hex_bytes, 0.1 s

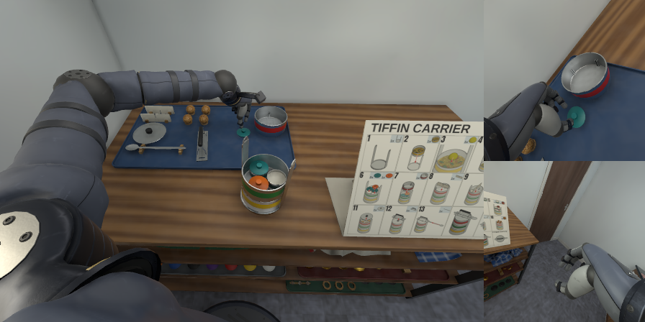R 556 220 -214, 18 94 30, 85 -30 43, 26, tips 15 26 124, 24 67 125, 6 67 125, -10 40 66, -21 39 59. L 6 481 617, 0 100 0, -40 0 -92, 13, tips 15 -27 124, 15 -66 126, 7 -43 74, -10 -40 66, -21 -39 60. Head 30 49. Camera 543, 0 75 66, 100 0 0

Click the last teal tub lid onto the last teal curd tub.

800800800800800800BA58008008008008008008008008008008008008008008007FE7FA829800800800DE3800800800800800800800800800800800800800800800800800
